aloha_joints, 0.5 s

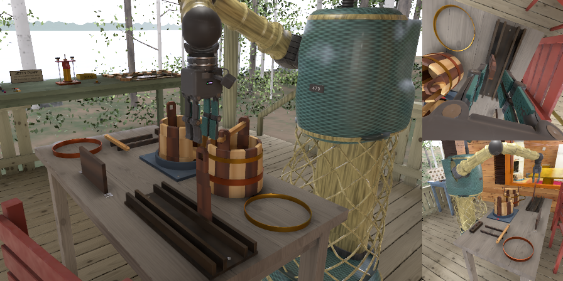R joints 116 8 60 74 -57 -75 -33, 842 103 1037, 0 0 -100, 100 -4 0, 34. Torso joints 623. Base. Camera 1326 687 1271, -63 -71 -32, -75 66 1
[2.017, 0.135, 1.045, 1.289, -0.996, -1.302, -0.573, 0.31, 0.623, 0.000, 0.000, 0.000]

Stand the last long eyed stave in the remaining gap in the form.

[1.984, 0.135, 1.031, 1.303, -1.021, -1.264, -0.559, 0.31, 0.624, 0.000, 0.000, 0.000]
